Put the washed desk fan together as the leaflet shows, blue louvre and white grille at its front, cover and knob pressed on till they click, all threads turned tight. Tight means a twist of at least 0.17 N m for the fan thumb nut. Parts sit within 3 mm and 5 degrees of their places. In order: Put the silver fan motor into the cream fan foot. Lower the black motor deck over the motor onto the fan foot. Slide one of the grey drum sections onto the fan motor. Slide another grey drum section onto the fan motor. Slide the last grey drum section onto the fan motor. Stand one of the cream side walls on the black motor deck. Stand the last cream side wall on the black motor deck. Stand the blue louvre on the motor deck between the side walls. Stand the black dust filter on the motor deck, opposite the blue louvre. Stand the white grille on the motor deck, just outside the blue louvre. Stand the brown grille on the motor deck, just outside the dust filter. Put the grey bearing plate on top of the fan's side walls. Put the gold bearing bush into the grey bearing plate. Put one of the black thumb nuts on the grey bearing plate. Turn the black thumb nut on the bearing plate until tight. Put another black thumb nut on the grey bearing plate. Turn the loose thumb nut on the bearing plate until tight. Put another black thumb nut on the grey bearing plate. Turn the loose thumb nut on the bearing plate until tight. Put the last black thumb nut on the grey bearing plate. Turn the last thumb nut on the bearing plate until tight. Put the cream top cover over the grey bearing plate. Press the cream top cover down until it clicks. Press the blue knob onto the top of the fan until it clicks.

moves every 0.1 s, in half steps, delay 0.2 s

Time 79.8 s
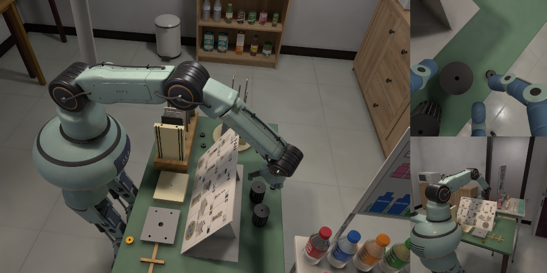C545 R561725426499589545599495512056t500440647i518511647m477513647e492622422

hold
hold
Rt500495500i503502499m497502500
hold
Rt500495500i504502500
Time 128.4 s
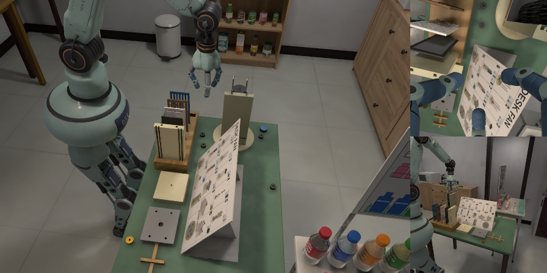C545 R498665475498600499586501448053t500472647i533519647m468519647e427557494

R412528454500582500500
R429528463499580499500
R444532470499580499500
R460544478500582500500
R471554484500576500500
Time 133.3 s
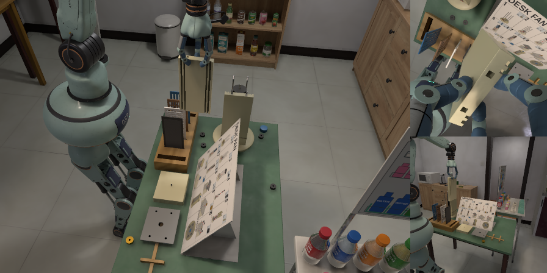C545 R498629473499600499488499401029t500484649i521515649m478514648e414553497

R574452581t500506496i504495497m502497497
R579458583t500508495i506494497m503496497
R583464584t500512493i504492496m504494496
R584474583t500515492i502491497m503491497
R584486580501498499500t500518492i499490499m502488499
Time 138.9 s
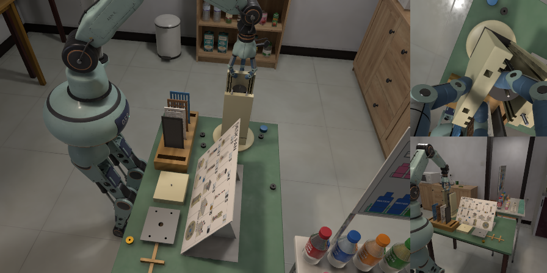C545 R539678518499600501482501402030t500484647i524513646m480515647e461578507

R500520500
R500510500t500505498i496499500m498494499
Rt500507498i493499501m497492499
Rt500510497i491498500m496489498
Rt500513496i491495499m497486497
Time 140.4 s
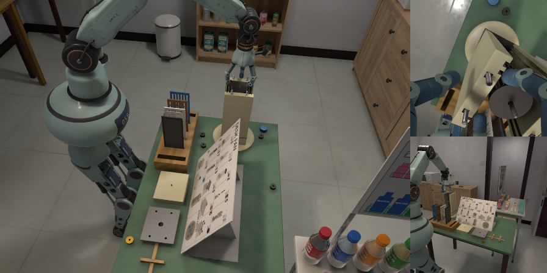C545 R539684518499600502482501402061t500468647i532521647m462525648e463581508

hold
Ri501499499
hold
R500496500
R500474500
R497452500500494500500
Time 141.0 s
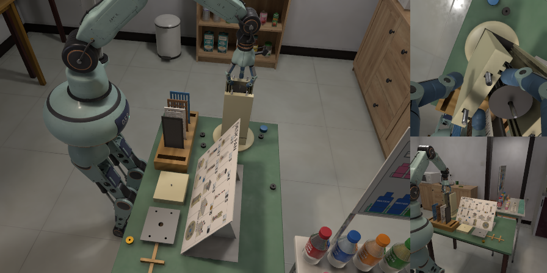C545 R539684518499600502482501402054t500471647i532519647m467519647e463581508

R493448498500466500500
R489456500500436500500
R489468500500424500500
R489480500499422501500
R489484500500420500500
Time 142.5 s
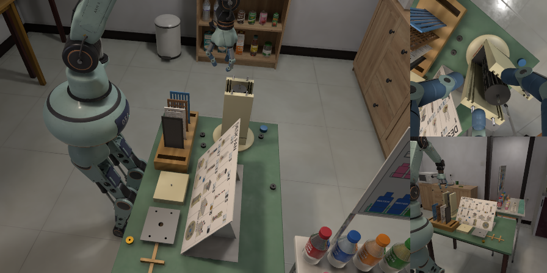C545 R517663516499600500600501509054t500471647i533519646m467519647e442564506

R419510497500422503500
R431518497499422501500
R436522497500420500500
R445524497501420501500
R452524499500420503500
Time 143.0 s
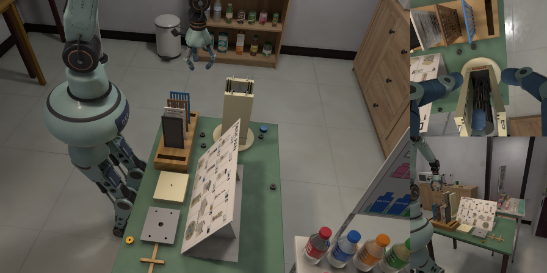C545 R493666515500600500560500580054t500471647i533519646m467519647e421555503

R460522499499420501500
R467520501500420500500
R475518499500422500500
R480516500500422500500
R484518501500422500500
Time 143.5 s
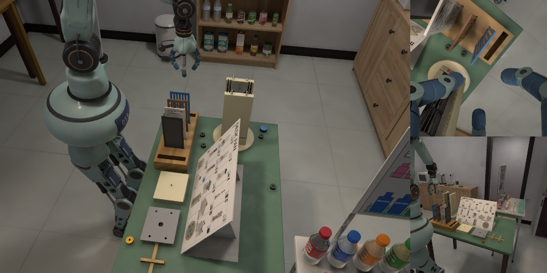C545 R482672515500600500488500599054t500471647i533519646m467519647e417553503

R487522501500420500500
R489536500500422500500
R490548501500430500500
R494556500500456500500
R499552501
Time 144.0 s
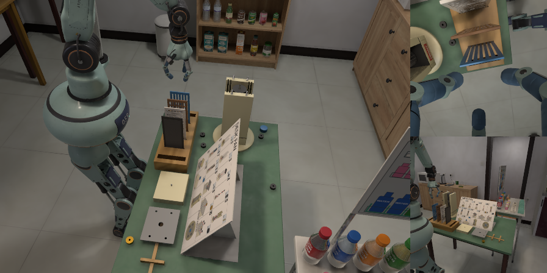C545 R479681515500600500425500566054t500471647i533519646m467519647e420554504

R500534500500498500500
hold
hold
hold
R500500500i492495500m508495500
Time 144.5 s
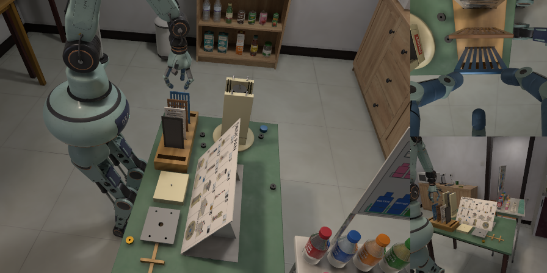C545 R478688515500600500421500561054t500471647i533519646m467519647e426556505

hold
Ri493496500
hold
hold
hold
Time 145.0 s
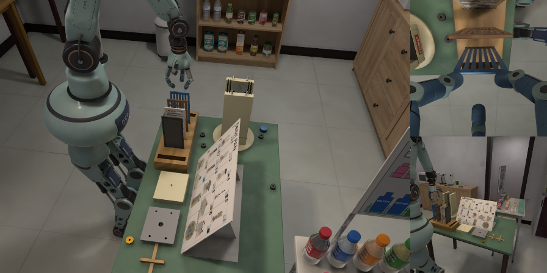C545 R478688515500600500421500561042t500471647i526514646m474515647e426556505

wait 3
R496514496500498500500t500503499i497499499m503498499
R493528490501496499500t500508497i491495497m509495497
R496538490501496499500t500504499i496498499m504498499
R496542493t500508498i491495497m509495497
R497534497t500496502i504502502m496502502
R500520500
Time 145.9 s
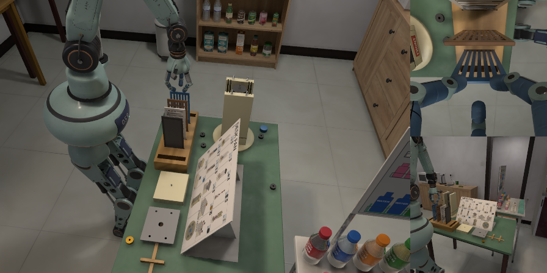C545 R477694513500600501419500559029t500477645i519511645m481511645e432559505

R500510500
hold
hold
hold
Rt500506500i496498500m504498500
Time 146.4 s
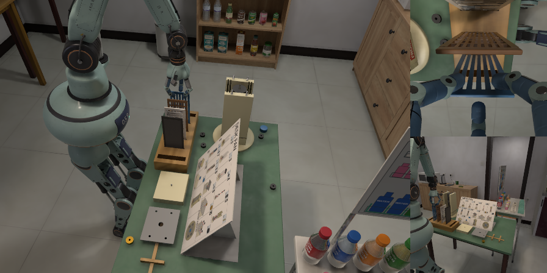C545 R477698513500600501419500559037t500473647i523513647m477513647e435560505

hold
Rt500506500i496498500m505497500
Rt500506500i496498500m505497500
Rt500506500i496498500m505497500
Rt500506500i496497500m505497500
Rt500506500i496497500m505497500
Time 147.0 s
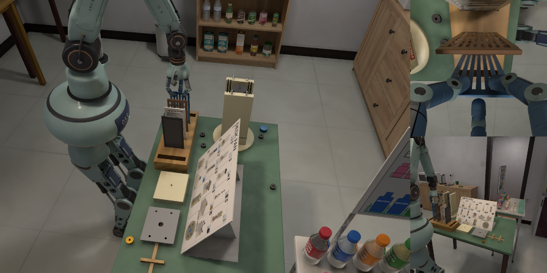C545 R477698513500600501419500559022t500482647i518510647m483510647e435560505

Rt500506500i496497500m505497500
Rt500506500i495498500m505497500
Rt500506500i495498500m505497500
Rt500502500i495498500m501499500
Rt500500499i495497500
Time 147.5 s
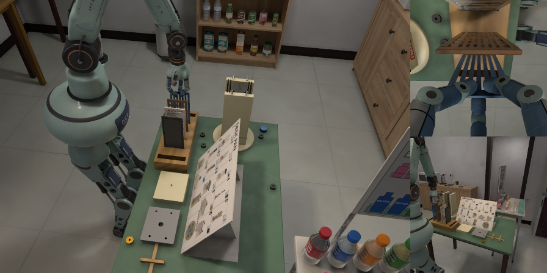C545 R477698513500600501419500559009t500490647i512507647m489506647e435560505

Ri495497500
Ri495497500
Rt500506497i493496496m509495495
Rt500518490i480489484m523487484
Rt500527482i469483470m534481471
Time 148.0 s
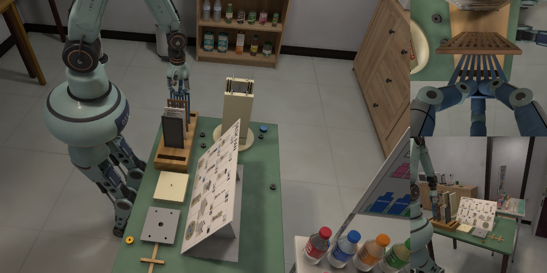C545 R477698513500600501419500559005t500490647i507504648m488506648e434560505

Rt500528480i467482467m536480467
hold
Ri469482469
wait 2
R500488500
R500472500
R500448500
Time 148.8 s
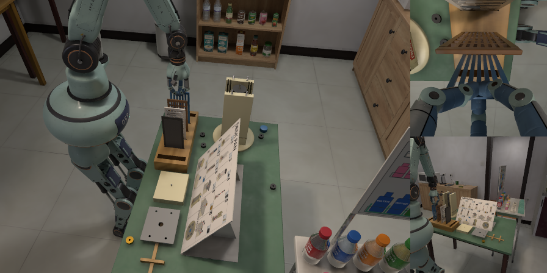C545 R477698513500600501419500559000t500494645i505503645m491505646e434559505

R500428500
R504406502499504501500
R516388502499510501500
R534386501500526500500
R554392501500544500500
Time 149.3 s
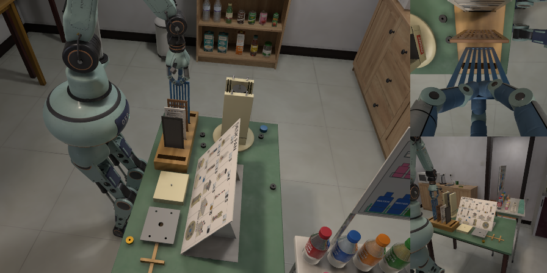C545 R478679513500600500421500561000t500494645i505503645m491505646e416553502

R568398502501558501500
R572402500501568501500
R575404498501576501500
R578404495500580500500
R581406492500578500500
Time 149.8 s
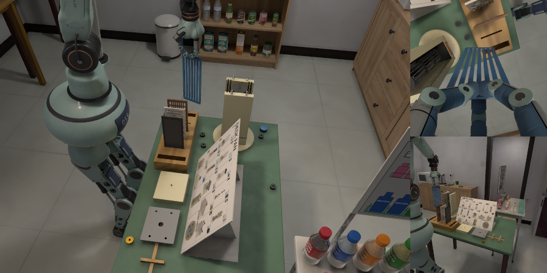C545 R494650514501600500460500591000t500494645i505503645m491505646e415553502

R582408488500578500500m534480468
R585414485500576500500
R588426482500574500500
R585460479500566500500
R573496481500552500500
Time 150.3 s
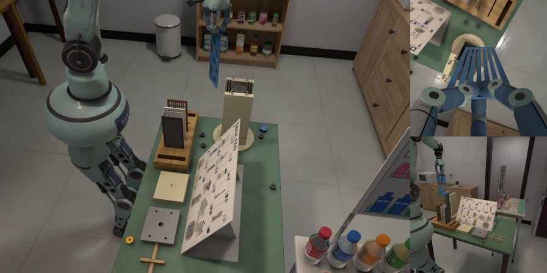C545 R514627511501600500524500597000t500494645i505503645m491505646e427556503

R543520487500530500500
R514526495
R500516500
R499506501
hold
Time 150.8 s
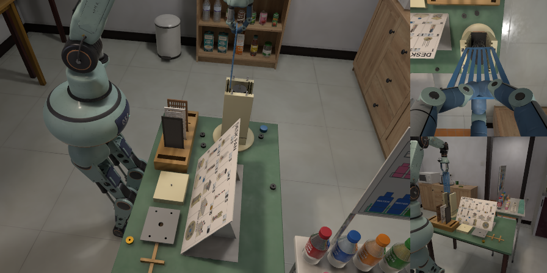C545 R528625507500600500559500581000t500494645i505503645m491505646e441563503

hold
hold
R500504497500502500500
R502508496500506500500
R502510496
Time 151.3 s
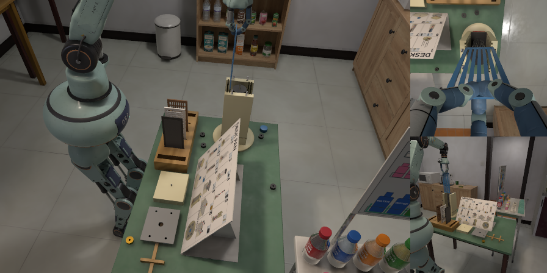C545 R528626508500600500559500581000t500494645i505503645m491505646e441563503

R501510499
R500510500
R500512500
R500512500
R500512500
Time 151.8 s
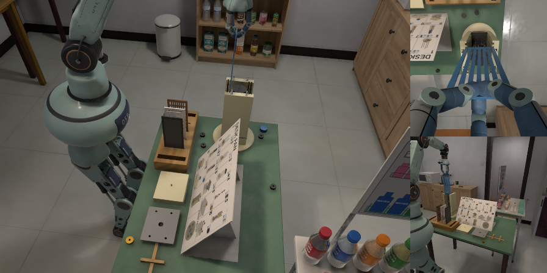C545 R528629507500600500561500579000t500494645i505503645m491505646e441563503

R500510500
R500510500
R500510500
R500508500
hold
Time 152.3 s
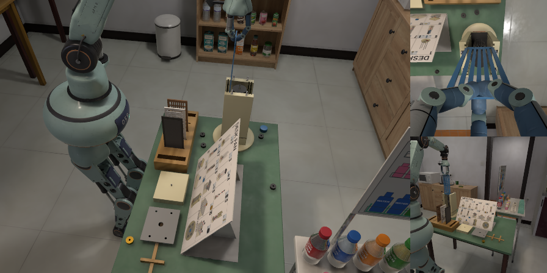C545 R528632507500600500561500579000t500494645i505502645m491505646e441563503

hold
R500506500
R499512501499500499500
R497522503
R497532503499500499500
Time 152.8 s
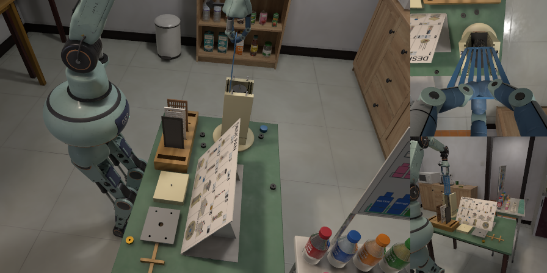C545 R528634507500600499561500579000t500494645i505502645m491505646e441563503

R499552501
R501570501
R501584501
R500592500
R500596500
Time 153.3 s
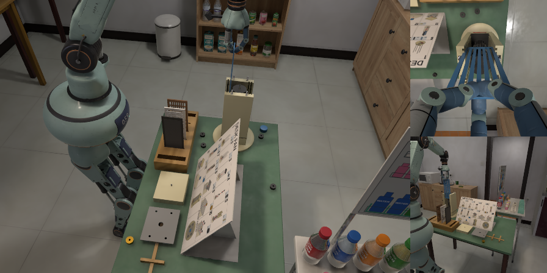C545 R528648507501600498561501579000t500494645i505502645m491505646e443564503

R500596500
R500590500
R500578500
R500560500
R500544500
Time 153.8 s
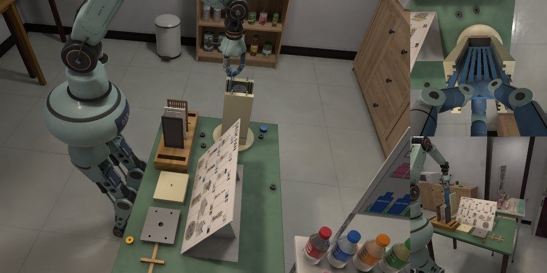C545 R528673507501600498561501579000t500494645i505502645m491505646e451570503

R500528500
R500516500
hold
R500502500
hold
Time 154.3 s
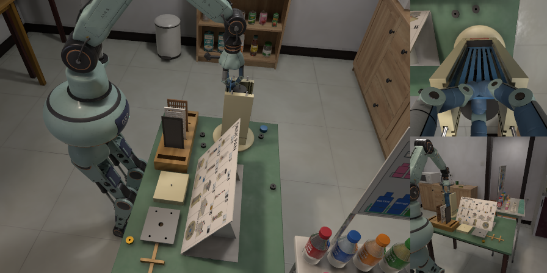C545 R528682507501600499561501579000t500494645i505502645m491505646e454572504

hold
Rt500520487i474486478m528484478
Rt500507496i490495494m510494494
Rt500499500i501500500m499500500
Rt500497500i503501500m498501500
Rt500495500i504502500m496502500
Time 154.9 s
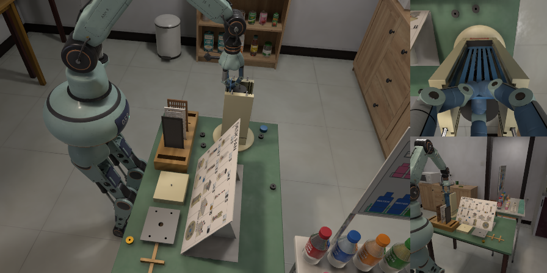C545 R528682507501600499561500579000t500493645i506503646m490506647e454572504

Rt500490500i509506500m492505499
Rt500489501i510507501
Ri508506501m495503500
Rt500497501i504503501
Ri501501500
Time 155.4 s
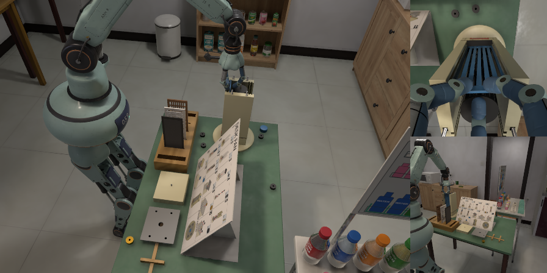C545 R528682507501600499561500579021t500482646i515508646m483510646e454572504

Rm499500501
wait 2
R499464499500504500500t500493500i506504500m493504500
R489432494500512500500m492505500
R457430475500538500500i505503500m494503500
R425448456500564500500m499501500
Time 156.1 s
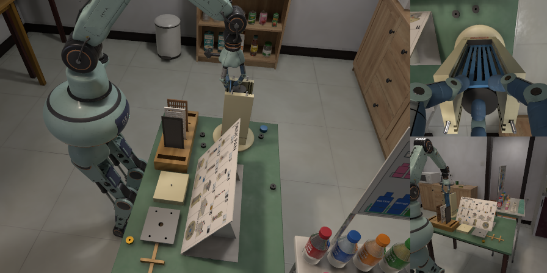C545 R528677507501600498563500578030t500477647i519511647m479512647e453571504

R405466444503578500500t500499500
R397482441503582500500
R397498441501582501500
R394508441501584501500
R395522442501584501500
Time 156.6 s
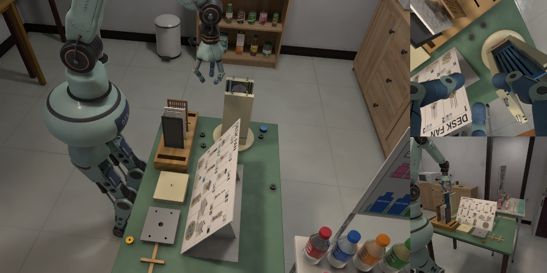C545 R502667493502600499598499518038t500473647i523514647m476514647e428557499

R401536445501582501500
R408552450501580501500
R420562457501572501500
R453574473500544503500
R482576490500516503500
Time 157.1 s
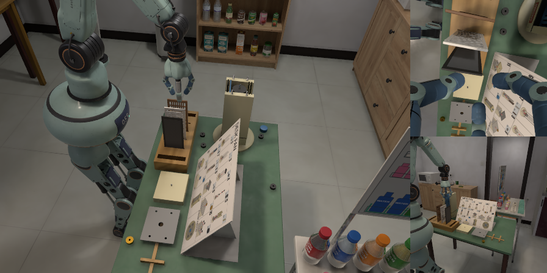C545 R476678479501600500584499445038t500473647i523513647m476514647e416553496

R497548497
hold
R499500501499500499500
hold
hold
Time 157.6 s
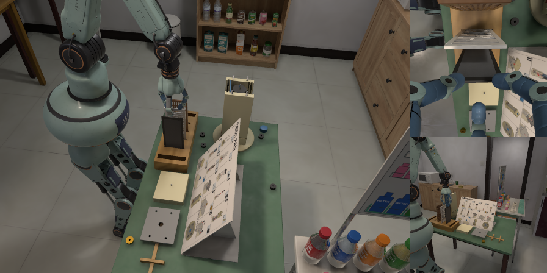C545 R474688477500600500579500439038t500473647i523513647m476514647e424556494

hold
hold
R499512496500496500500
R496528493499494501500
R496538493
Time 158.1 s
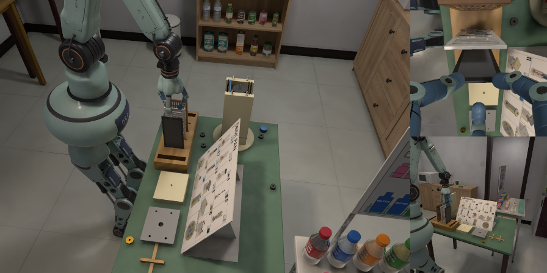C545 R474689477501600500579500439038t500473647i523513647m476514647e424556494

R499540496501498501500
R499532499
R499522499
hold
R500502500
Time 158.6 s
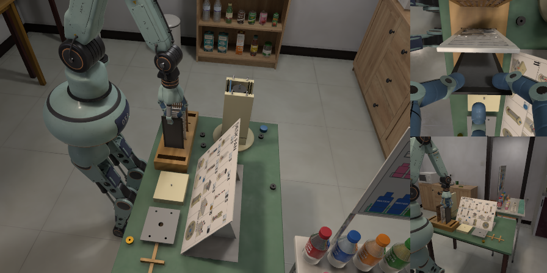C545 R473698476499600500581501442038t500473647i523513647m476514647e433560490

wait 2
Rt500505500i496497500m504497500
hold
Rt500505500i496497500m504497500
Rt500505500i495498500m505498500
Rt500505500i495498500m505498500
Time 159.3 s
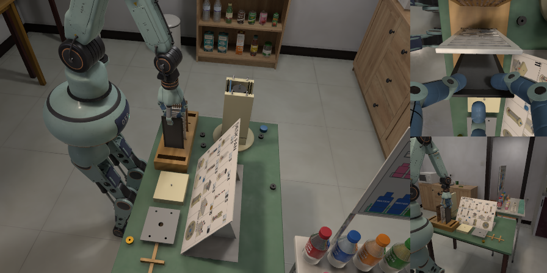C545 R473699476499600500581501442030t500477647i520511647m479512647e433560490

Rt500505500i495498500m505498500
Rt500505500i495497500m505497500
Rt500505500i496497500m504497500
Rt500505500i495497500m505497500
Rt500505500i495497500m505497500
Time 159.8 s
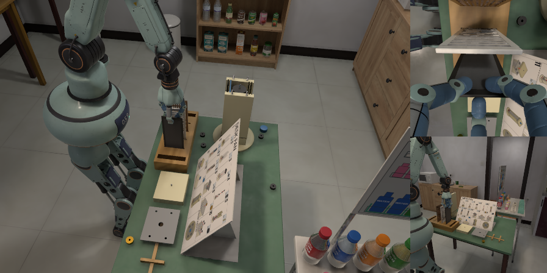C545 R473699476499600500581501442016t500484647i514508647m486509647e433560490

Rt500505500i495497500m505497500
Rt500506500i495497500m503498500
Rt500506499i499499499m501500499
Rt500506497i492496496m509495495
Rt500516489i479488484m523486484
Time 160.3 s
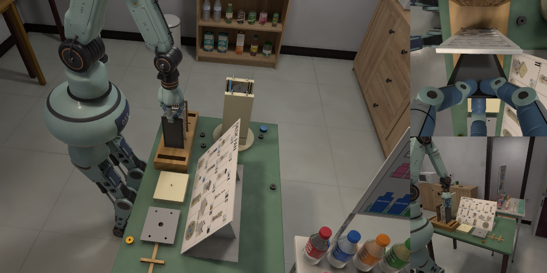C545 R473698476499600500581501442005t500491648i508504648m489506648e433560490

Rt500525481i469482472m534479471
Rt500528479i467481468m536478466
Rt500527480
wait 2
R500486500
R500470500
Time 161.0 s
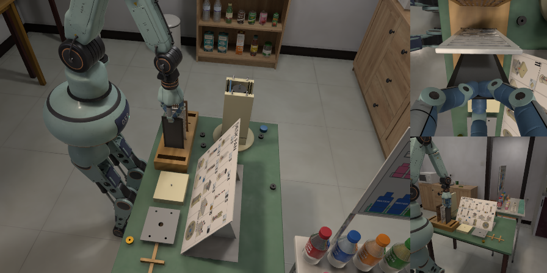C545 R473699476499600500581501441000t500494645i505502645m491506647e433560490

R500448500
R501426501
R507404502500502500500
R518388502500506500500i468483469
R540390501500516500500
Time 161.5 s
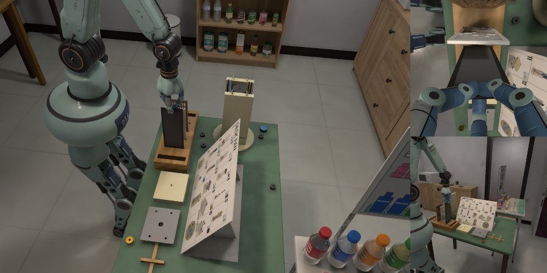C545 R474682476500600500581500441000t500494645i506502645m492506647e418554495

R562398499501526501500
R578406501501532501500
R582408505501536501500
R580410512500546500500
R582408519500556500500
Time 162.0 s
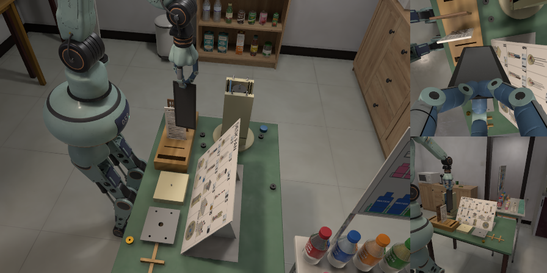C545 R490654477500600500564500423000t500494645i506502645m492506647e414553497

R580412529500564500500
R581416539501570499500
R582420546501566499500
R582424549503554500500
R588434552503546500500
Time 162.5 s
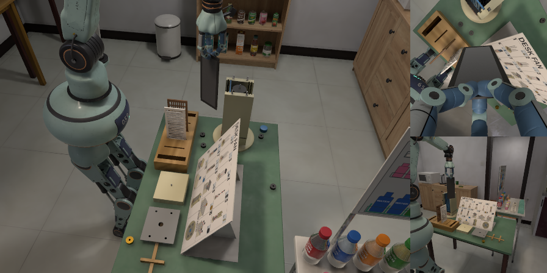C545 R509632484500600500517500401000t500494645i506502645m492506646e423555497

R596446555500544500500
R602468558500554500500
R605492561501566499500
R591520555501564499500
R571540543501552499500
